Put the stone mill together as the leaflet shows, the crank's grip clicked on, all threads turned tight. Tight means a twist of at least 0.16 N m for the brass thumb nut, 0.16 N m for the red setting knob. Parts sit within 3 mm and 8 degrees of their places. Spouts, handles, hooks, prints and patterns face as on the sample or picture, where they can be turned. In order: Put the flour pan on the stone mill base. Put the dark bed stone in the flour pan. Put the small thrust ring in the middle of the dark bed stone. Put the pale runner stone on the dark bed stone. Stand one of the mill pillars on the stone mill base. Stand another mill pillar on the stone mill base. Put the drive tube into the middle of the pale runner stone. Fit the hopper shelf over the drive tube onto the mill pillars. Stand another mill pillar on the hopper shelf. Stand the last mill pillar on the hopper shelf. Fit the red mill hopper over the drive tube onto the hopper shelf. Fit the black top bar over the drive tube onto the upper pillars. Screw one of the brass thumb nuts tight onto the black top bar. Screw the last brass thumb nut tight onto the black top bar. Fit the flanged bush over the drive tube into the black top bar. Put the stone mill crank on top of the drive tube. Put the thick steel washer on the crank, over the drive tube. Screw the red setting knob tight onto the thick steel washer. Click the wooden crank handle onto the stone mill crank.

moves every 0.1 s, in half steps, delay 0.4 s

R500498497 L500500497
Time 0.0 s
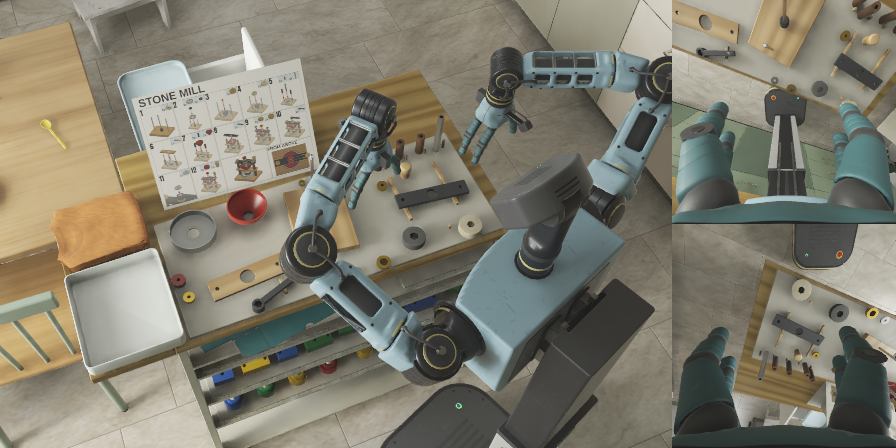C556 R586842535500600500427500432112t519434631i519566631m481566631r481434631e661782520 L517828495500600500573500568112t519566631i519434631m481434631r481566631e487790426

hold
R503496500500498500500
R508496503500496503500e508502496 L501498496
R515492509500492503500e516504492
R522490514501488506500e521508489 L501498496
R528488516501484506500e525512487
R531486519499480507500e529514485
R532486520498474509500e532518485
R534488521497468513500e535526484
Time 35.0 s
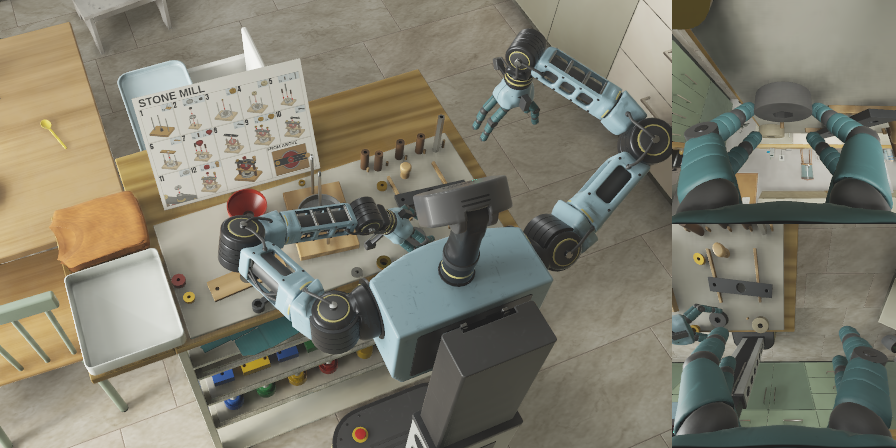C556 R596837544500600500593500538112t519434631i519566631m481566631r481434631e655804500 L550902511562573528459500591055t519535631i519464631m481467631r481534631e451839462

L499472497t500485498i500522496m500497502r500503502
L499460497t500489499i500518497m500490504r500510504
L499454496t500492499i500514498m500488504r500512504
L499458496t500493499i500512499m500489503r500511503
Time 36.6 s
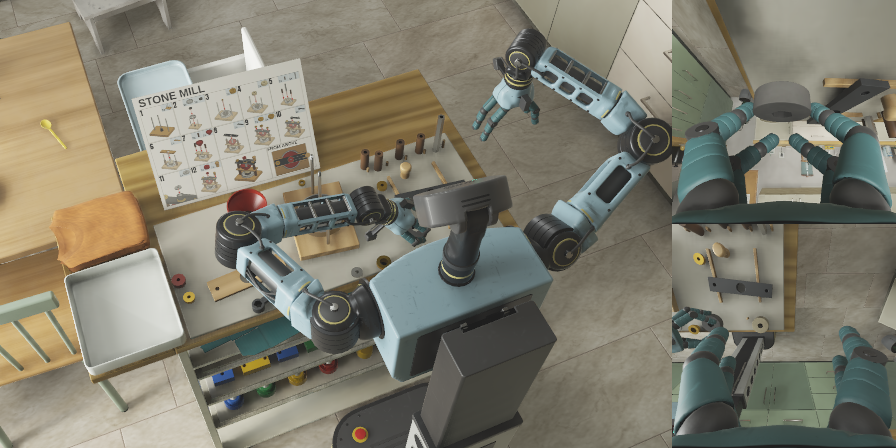C556 R596837544500600500593500538112t519434631i519566631m481566631r481434631e655804500 L550892511562573528459500591051t519532631i519464631m481490626r481511626e450834461

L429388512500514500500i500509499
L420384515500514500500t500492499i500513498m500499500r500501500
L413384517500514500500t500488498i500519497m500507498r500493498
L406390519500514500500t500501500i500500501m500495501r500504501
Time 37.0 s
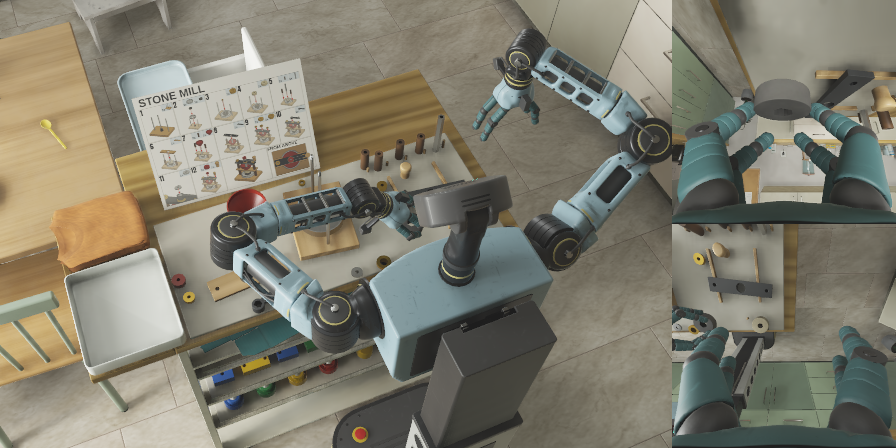C556 R596837544500600500593500538112t519434631i519566631m481566631r481434631e655804500 L545883512563573526462500593053t519533631i519464631m481478630r481522630e446830457

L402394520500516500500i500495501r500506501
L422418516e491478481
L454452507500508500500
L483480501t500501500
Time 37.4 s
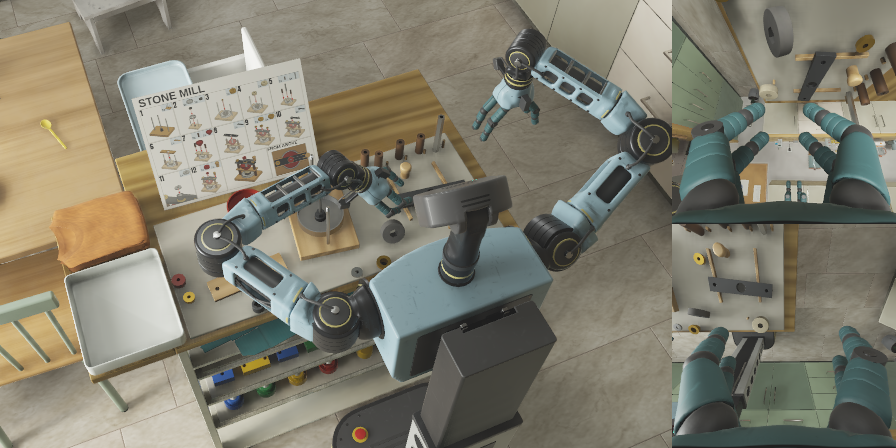C556 R596837544500600500593500538112t519434631i519566631m481566631r481434631e655804500 L532864515564574521470500595031t518524630i519477630m481478630r481523630e441826450

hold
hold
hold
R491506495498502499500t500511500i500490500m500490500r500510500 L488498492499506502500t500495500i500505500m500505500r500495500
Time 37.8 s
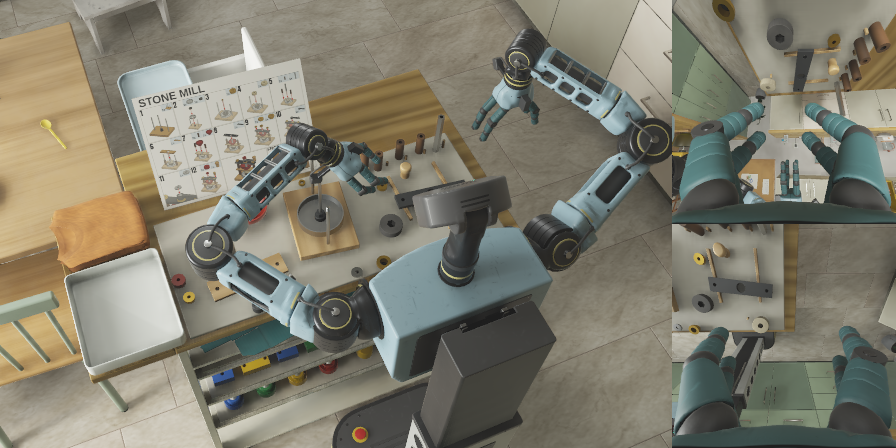C556 R596837544500600500593500538112t519434631i519566631m481566631r481434631e655804500 L520851518566574517476500597042t518529631i519471631m481470631r481529631e439823447

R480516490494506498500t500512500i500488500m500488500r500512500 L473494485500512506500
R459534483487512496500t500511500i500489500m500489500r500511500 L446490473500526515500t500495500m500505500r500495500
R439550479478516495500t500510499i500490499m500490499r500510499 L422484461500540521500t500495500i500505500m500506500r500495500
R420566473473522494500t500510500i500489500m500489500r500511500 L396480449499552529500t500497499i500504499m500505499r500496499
